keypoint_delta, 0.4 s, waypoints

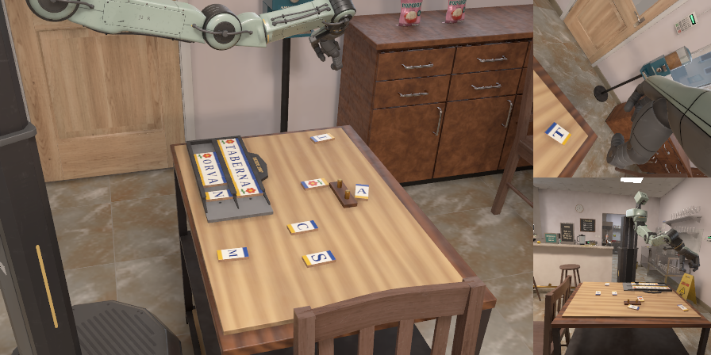R 204 668 1769, 29 94 17, -42 -4 91, 32, tips 22 21 130, 21 91 132, 8 53 90, -13 48 79. Base. Camera 944, 1 52 85, 100 -1 0

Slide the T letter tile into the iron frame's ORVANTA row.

R500602500499500504503501496t500500500i500500500m500500500r500500499 B500500500
